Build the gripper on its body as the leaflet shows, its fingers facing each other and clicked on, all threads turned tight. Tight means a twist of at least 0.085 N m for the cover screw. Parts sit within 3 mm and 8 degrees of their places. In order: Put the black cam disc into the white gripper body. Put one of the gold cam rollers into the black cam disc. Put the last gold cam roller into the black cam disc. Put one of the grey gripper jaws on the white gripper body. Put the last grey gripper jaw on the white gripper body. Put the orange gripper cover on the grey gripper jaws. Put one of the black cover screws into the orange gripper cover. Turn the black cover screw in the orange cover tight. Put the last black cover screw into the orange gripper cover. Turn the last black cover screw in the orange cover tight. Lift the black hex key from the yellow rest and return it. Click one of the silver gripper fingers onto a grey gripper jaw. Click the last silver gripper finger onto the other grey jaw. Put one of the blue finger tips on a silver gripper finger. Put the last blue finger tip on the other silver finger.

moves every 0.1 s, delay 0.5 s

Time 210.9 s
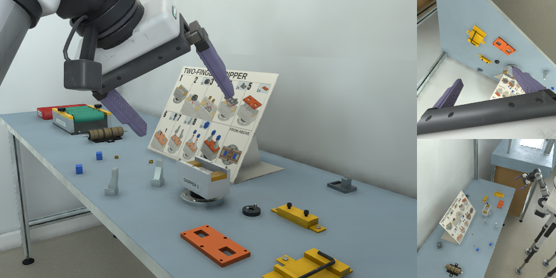C513 R494521367546574549411543518110e437552298

hold
R502496504e501492498
R504491510499499499497e500481494
R509491520497497499500e500465491
R514495532495495499491e508460495
R518501541492493499500e524463506
R520507547490491500488
R521512548488490501500
R521516547487489502488
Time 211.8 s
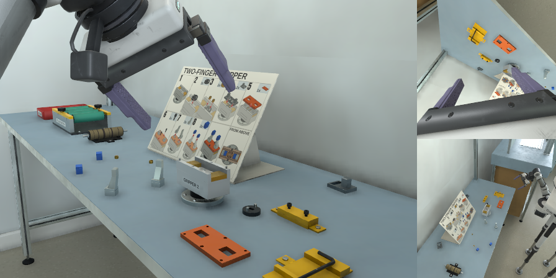C513 R495519370546574549412543517107e437549297

R520519546486488503500
R519522545485487504490
R518525544484486505500e538476540
R517527543484486505492
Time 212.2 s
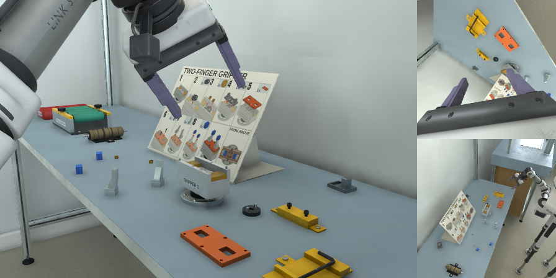C513 R502520387541580544410545502086e446534299

R516530541485485506500
R516534538486485507497
R515537536487485507500
R514539533488486507500
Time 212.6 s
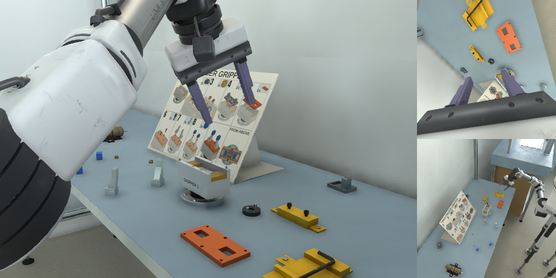C513 R510528406530590533410538478064e463524313

R512543530489486506500e518506540
R511546526490487506500e514508536
R509547521493488505500
R506548515495489504500
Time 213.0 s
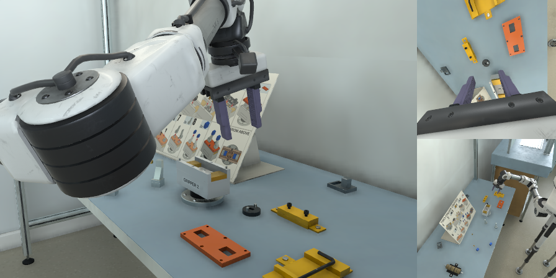C513 R516541422515597518415522452053e477518332

R504543510497492503500
R502534505498494501500
R501523502499497500500e500508501
R500513501500498500500
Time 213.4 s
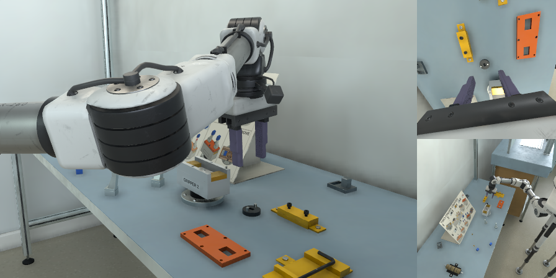C513 R521559434504600504425506434053e484520349

R500506500
hold
hold
hold
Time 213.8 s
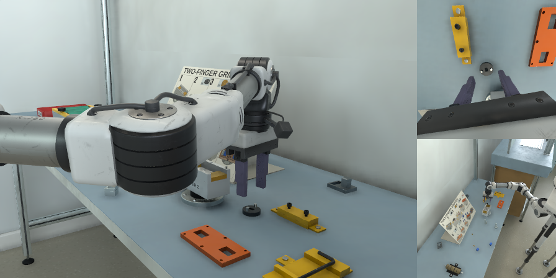C513 R522575437500600500432500426053e486528356

R501508499
R501517499500501500500
R501521499
R500518499
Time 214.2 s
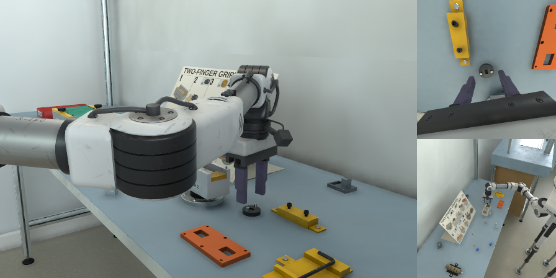C513 R522578438500600500433500426053e486530356

R500510500
R500503500
hold
R500500500500500500460
R500500500500500500460
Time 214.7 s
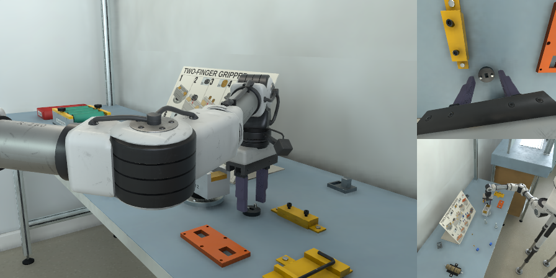C513 R522583437500600500433500426053e486533356

R500500500500500500460
hold
R500500500500500500460
R500500500500500500490
R500500500500500500490
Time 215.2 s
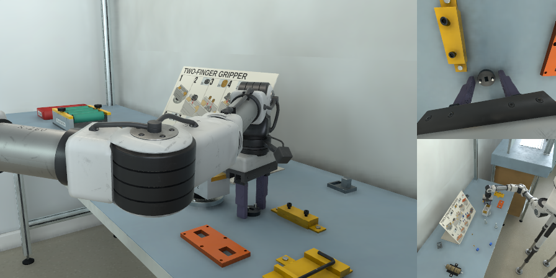C513 R522586437500600500432500426053e486534356

R500500500500500500490
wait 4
R500492500500498499500
R500482501501494498500
R499471503502486493500e499484493
R498466505504479489500e498481489
R496465508504475485500e496482484
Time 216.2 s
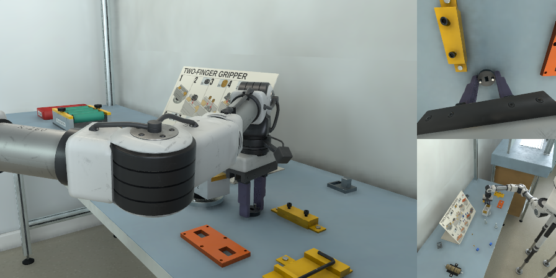C513 R522585437500600500432500426037e486534356

R494468509504473483500e495487483
R490472512502471483500e496488488
R486475514499470486500e497486492
R481480516495470492500
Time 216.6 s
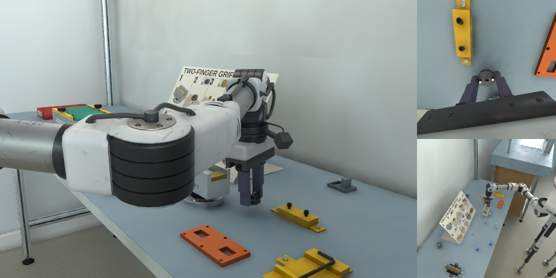C513 R522577438506600503443506418037e486531354

R477483516492470499500
R474488517490470506500
R472493517488471510500
R470499518487473512500e507490533
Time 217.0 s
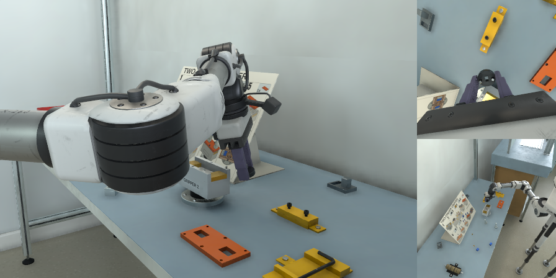C513 R519565442525596514482519403037e484525348

R470503518488475511500
R475508515492479509500
R482511511495484507500
R490510506497491504500
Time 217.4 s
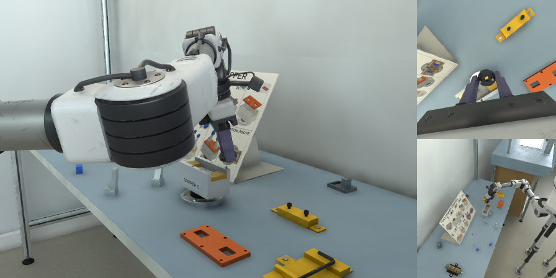C513 R509559448519597513524508403037e485520353

R495507503499495501500
hold
R500502500
hold
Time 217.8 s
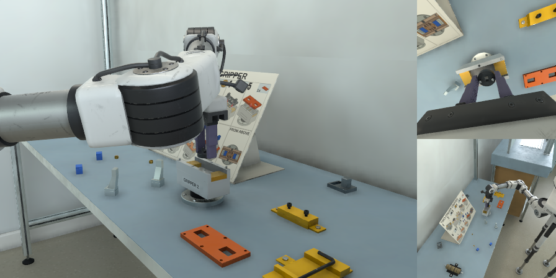C513 R498561455502600502554500416037e487518365

hold
hold
R501503501
R502507501500501501500
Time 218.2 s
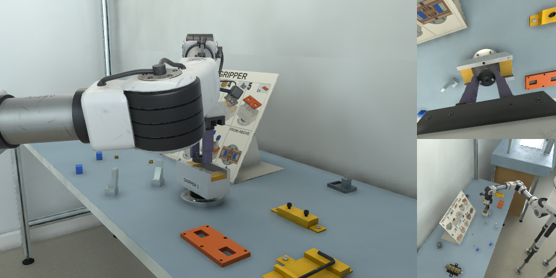C513 R496563456500600500560500420037e488520368

R502509501
R501509501
R500509500
R500509500
R500509500
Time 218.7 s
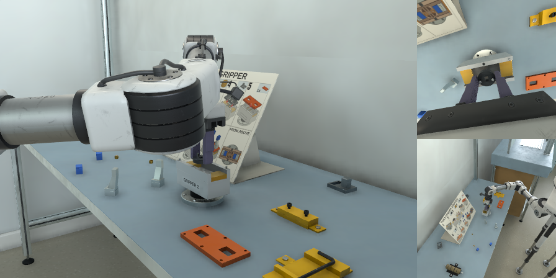C513 R497564456500600500560500420037e488520368

R500507500
hold
hold
hold
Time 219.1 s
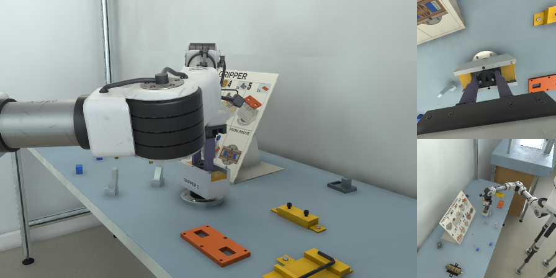C513 R497568456499600500559501419037e488522368

R500501500500500500510
R500501500500500500507
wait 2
R500495500e500495500
R500486500e499489500
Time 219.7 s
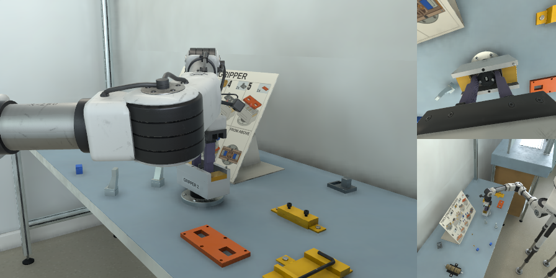C513 R497570456499600500559501419037e488524368

R496479505501499498500
R489478514503498497500
R480479526507496493500
R473485537511495488497
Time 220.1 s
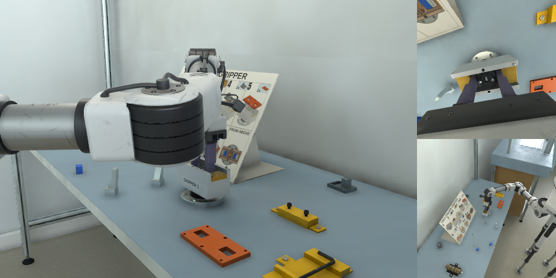C513 R497570456499600500559501419044e488524368

R468490544514494486500e501495516
R465494547515492487500e501497519
R463497547513491491500e500498526
R462499546508491495494e499501534
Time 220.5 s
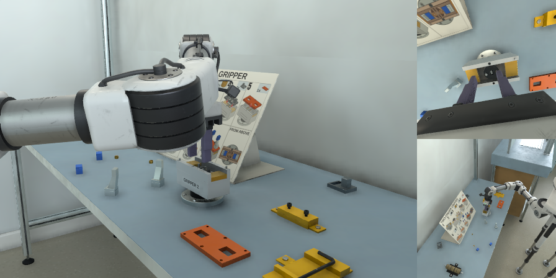C513 R495563459501600502560501420044e488520370

R462500546504490499490e497501541
R461502545502490500500e494500546
R461504544501490500497e492500545
R461505544501490500500e489500546
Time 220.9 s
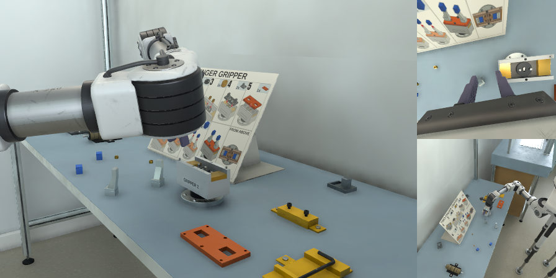C513 R481558477519596523569504427041e488517377

R461507543501490500500
R461508543501490500500
R462510543500490500500
R463512543500491499500e478502545
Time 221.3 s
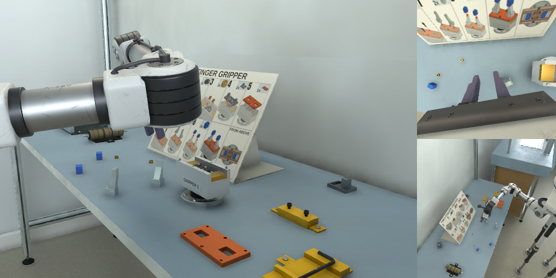C513 R465559496517594530578506437027e486517393

R464516541500493498500e476503543
R466519539500494496500e474505541
R472522532500495496500e477507533
R481523522500496496500e482508524
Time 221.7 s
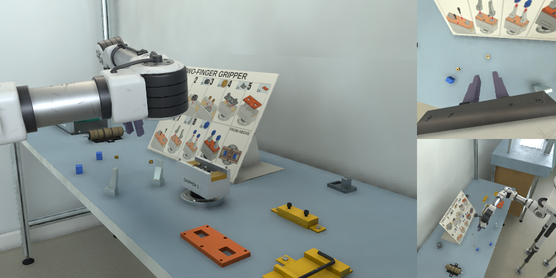C513 R451561511513593533585506448028e481518412

R490519513e491507511
R495513506501499499500
R499506502
R499503500
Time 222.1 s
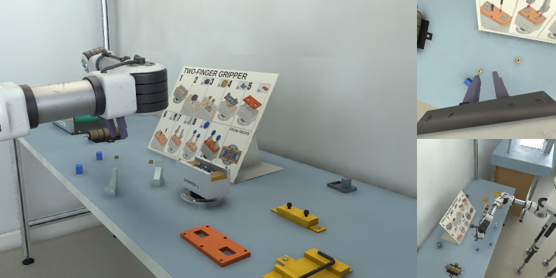C513 R434569530513593533591503458028e470520430

R500501500
hold
hold
R502505501
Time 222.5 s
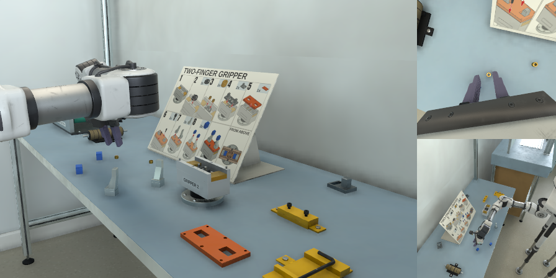C513 R430576535514593534592500461028e465523436

R503511502
R504516503
R504518503
R503515502
R501511501
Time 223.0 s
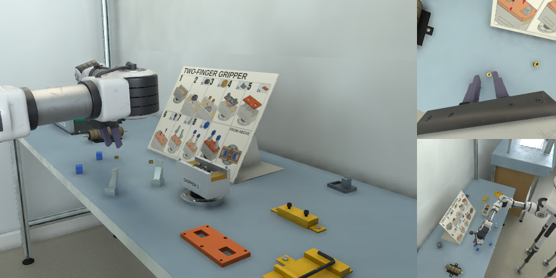C513 R430576535514593534592500461028e465523436

R500506500
hold
hold
R500499500500500500473
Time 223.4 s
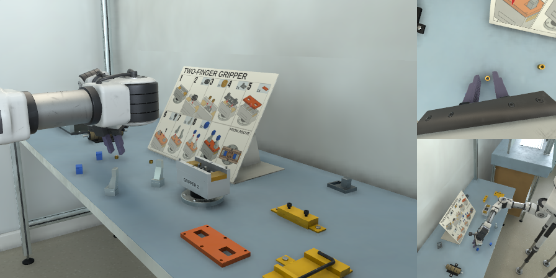C513 R431583536514593534592500461028e465527437

hold
R500500500
hold
hold
hold
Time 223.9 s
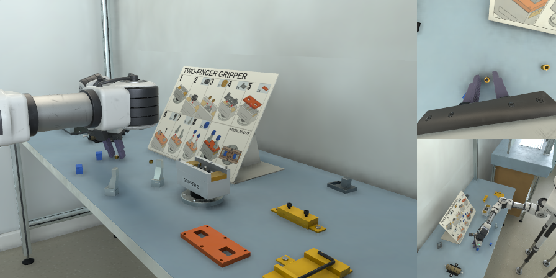C513 R431585536514593534592500461028e465528436

hold
hold
R501491499
R503481496500501500500
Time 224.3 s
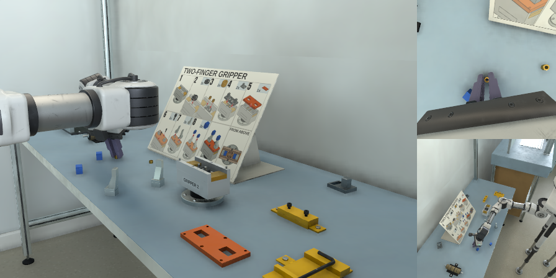C513 R431585536514593534592500461011e465528436

R509470489500502502500e509483488
R516466480500504503500e516483479
R525467470501505504500e523486468
R530472463501506504500e525490462
R534478459500507503500e525490456
R535482458499508502500
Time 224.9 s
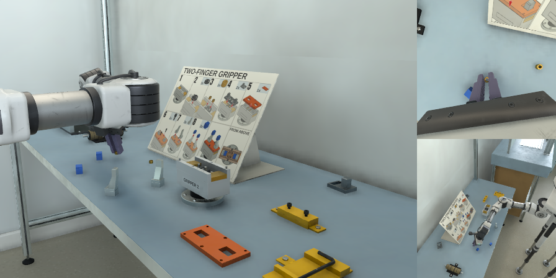C513 R432581535514593534592500461010e466527436

R535485457499508501500
R536487456499509501500e517494455
R537489455499510500500e514492455
R538490455499510500500e512496454
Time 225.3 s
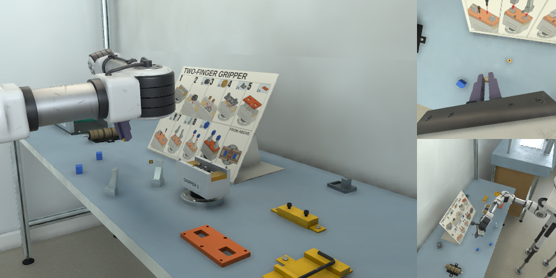C513 R443567522512593535588506453010e474521424

R538493455499510500500e509498455
R538494455498510500500e507498454
R537496454498509499500e504498455
R537497454498509499500e502500455
